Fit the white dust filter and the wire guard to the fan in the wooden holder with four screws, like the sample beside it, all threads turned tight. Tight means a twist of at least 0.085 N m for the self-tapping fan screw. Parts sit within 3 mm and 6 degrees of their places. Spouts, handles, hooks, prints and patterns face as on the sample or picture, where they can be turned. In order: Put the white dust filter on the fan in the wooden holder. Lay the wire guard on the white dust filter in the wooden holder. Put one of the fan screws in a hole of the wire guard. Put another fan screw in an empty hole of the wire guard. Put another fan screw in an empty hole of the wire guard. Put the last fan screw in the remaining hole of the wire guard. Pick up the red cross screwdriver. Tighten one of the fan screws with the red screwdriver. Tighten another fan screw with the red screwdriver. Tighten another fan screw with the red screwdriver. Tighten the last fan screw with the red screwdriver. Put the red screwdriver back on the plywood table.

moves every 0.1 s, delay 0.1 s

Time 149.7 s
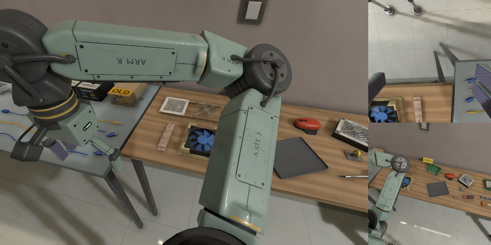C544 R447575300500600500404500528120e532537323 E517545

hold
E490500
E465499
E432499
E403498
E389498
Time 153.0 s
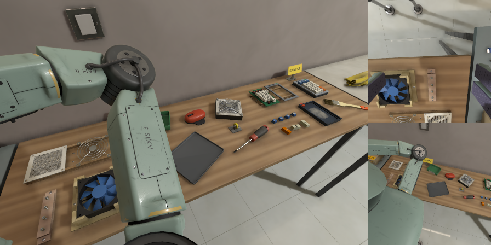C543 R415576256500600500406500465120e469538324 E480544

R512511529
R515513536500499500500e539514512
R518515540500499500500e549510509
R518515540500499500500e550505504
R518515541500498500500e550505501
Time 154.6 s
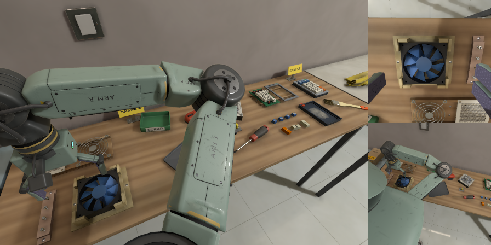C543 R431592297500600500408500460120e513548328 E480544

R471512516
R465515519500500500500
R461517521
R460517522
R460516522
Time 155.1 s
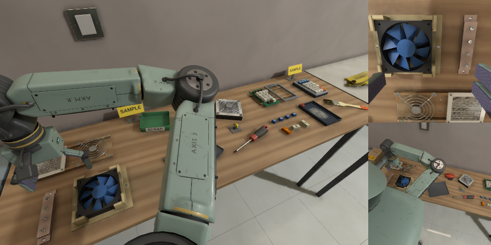C543 R413599306501600500408500460120e497551332 E480544

R459517522
R459517522
R459517522
R459517522
R460518522
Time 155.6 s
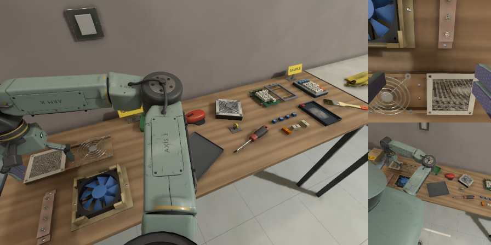C543 R391608318501600499408500460120e478556332 E480544

R465519521501500500500
R471519520
R481517516
R491513511
R497507506
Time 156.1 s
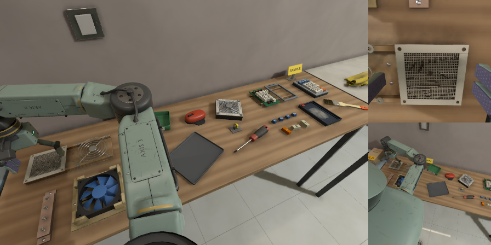C543 R376618328502600500408501460120e465561329 E480544

hold
hold
hold
hold
R497503501501500499500
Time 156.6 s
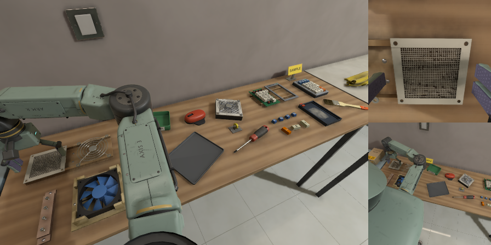C543 R376619329501600500408501460120e465562330 E480544

R495507503501500497500
R496510502502500496500
R498511500502500496500
R500510500
R500508500
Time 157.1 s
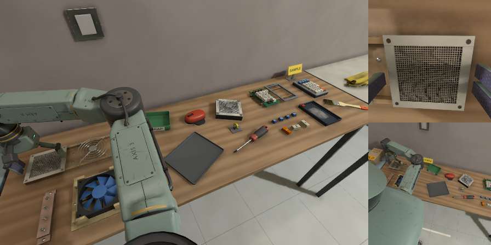C543 R374624330507600503409507460120e460563328 E480544

R501506501
R502504501
R503502501
R502502501
R502502501
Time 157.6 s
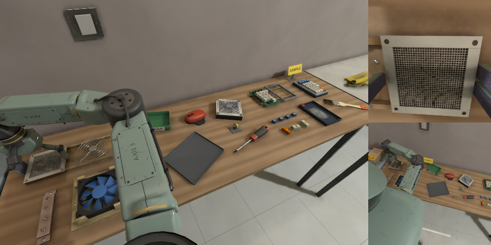C543 R375626330506600503409507460120e461564329 E480544

R502503500
R501503500
R501503501
R501501501499500501500
R500499500499500503500
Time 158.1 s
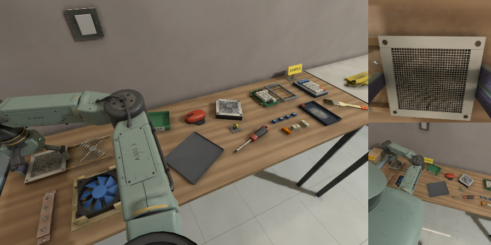C543 R376628331506600502409506460120e463565329 E480544

R500498500498500505500
R500498500498500505500
hold
hold
hold
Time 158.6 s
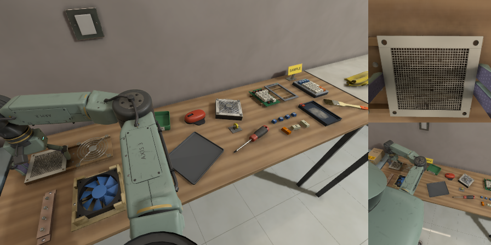C543 R376627331500600500408500460120e466565330 E480544

hold
R500500500500500500493
hold
hold
R500500500500500500504
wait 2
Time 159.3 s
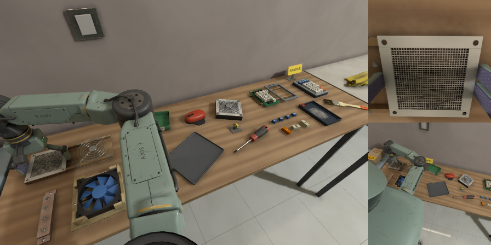C543 R376627331500600500408500460119e466565330 E480544

R500498500
R500489499
R503478498
R514475493
R526479488
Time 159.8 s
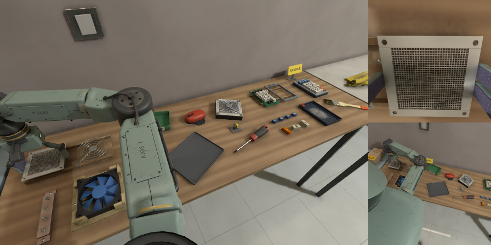C543 R377621330500600500408500460119e469561331 E480544

R537488483
R544497479
R545501478
R546501478
R547501477
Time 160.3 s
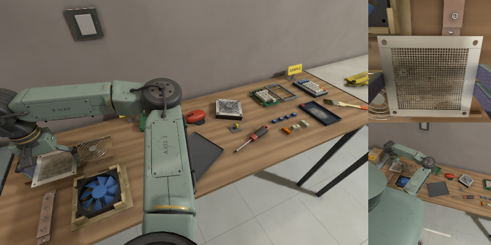C543 R399616320499600501408500460119e491559333 E480544

R546501477
R546501477
R545501478
R541501480
R537502482
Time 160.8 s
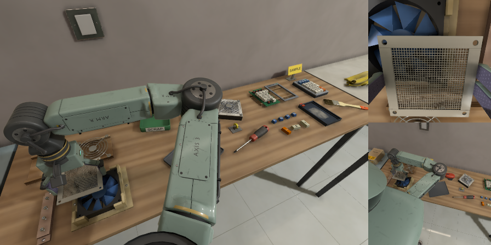C543 R424617308499600501408500460119e513558331 E480544

R524506488
R512511494
R503508498
R501502499500500499500
hold
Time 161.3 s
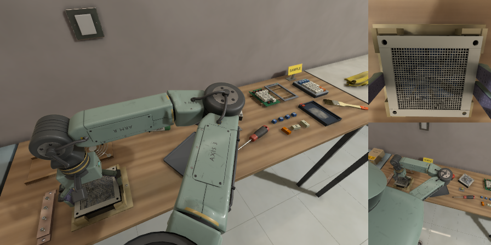C543 R433620303500600500408500460119e519560329 E480544

R500500500
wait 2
R499501500
R499502501
R499505501
R500507500
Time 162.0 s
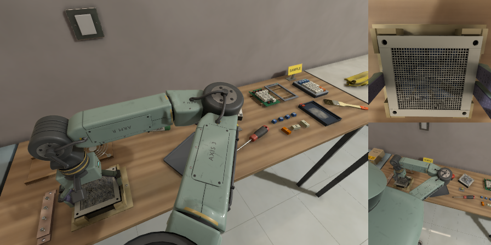C543 R432620304501600500408501460119e519560330 E480544

R500505500
hold
R500504500
hold
R500504500
